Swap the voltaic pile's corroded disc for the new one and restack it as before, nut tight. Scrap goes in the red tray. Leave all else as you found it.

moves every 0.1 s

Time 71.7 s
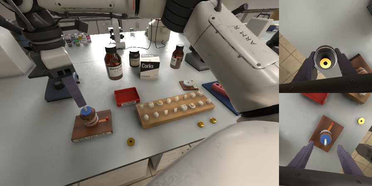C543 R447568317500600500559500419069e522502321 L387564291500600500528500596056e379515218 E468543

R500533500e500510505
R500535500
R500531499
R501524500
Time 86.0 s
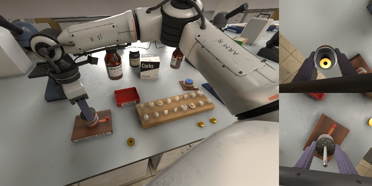C543 R447589317500600500559500419053e521512325 L387564291500600500528500596056e379515218 E468543

R500483500
R500473500
R501466500
R500464499
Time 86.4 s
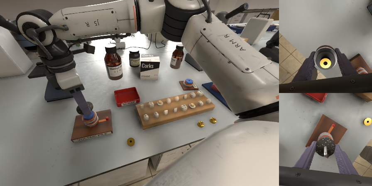C543 R447578318500600500559500419053e522507324 L387564291500600500528500596056e379515218 E468543

R500464500
R502463501500499500500
R505465505500497500500
R513478516500492500500
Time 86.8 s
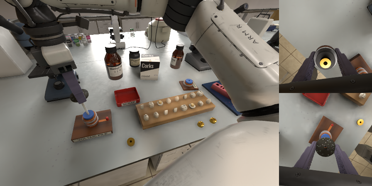C543 R448562319500600500561500420053e523501321 L388564291500600500528500596056e379515218 E468543

R521493527500487500500e520499508
R525502533500484500500
R526505533500483500500
R526507532500483500500
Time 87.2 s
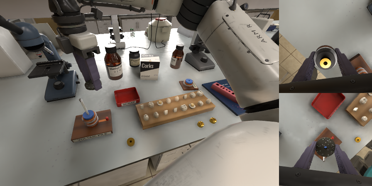C543 R458562332500600500577500436053e533503326 L387564291500600500528500596056e379515218 E468543

R526508532501483499500
R526508533501484499500
R526508532500484500500
R526510532500483500500
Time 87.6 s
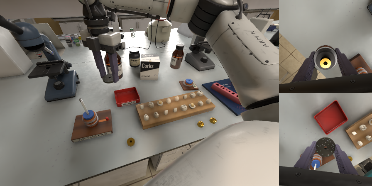C543 R470566346500600500591500458053e543508330 L387564291500600500528500596056e379515218 E468543

R525514532500483500500
R522522528500485500500e516511505
R518529523501488500500
R513533515501492500500
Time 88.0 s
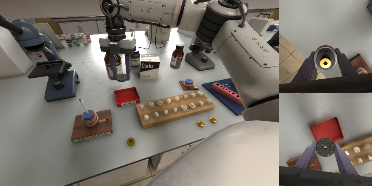C543 R479575358500600500598500479053e550514333 L387564291500600500528500596056e379515218 E468543

R508534509500496500500
R503528504500498500500
R501519501
R500509499
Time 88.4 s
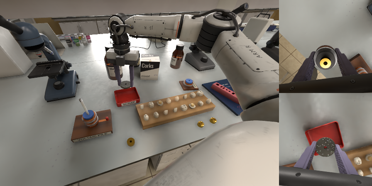C543 R481588361500600500599500483053e552520334 L387564291500600500528500596056e379515218 E468543

hold
hold
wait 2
R499507502
R498516503
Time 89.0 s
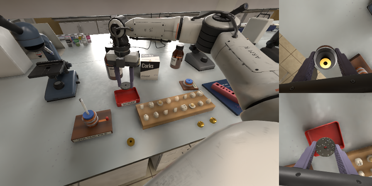C543 R481589361500600500599500483053e552520335 L387564291500600500528500596056e379515218 E468543

R499527503
R499533502
R500533501
R500529500
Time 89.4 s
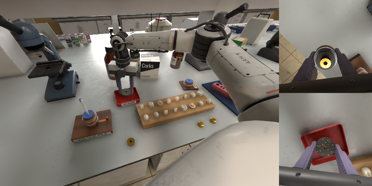C543 R481603362500600500599500483053e550527336 L388564291500600500528500596056e379515218 E468543

R500521499
R500513499
R501506500
hold
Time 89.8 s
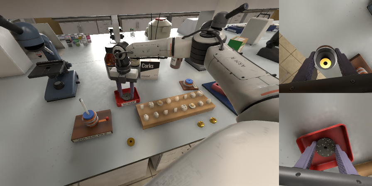C543 R481610362500600500599500483053e550530336 L387564291500600500528500596056e379515218 E468543

R500499500
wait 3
R500499500500500500519
hold
hold
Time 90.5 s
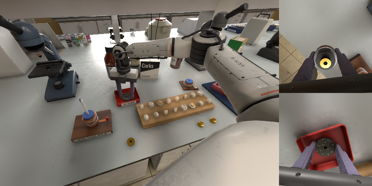C543 R481610362500600500599500483067e550530336 L387564291500600500528500596056e379515218 E468543

hold
hold
hold
R501496500
R501488500
